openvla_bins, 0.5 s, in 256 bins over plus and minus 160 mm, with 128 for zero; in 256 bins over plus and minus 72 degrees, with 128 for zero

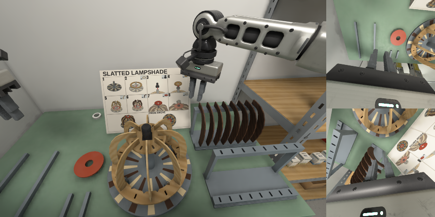R 112 -44 462, 0 79 62, -80 -37 47, 20. L -406 17 358, 0 79 62, 100 4 -5, 18. Base. Head 2 38. Camera 507, 0 -78 -62

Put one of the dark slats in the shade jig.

158 158 159 128 77 88 45 128 128 128 128 128 128 43 128 128 128 128 128
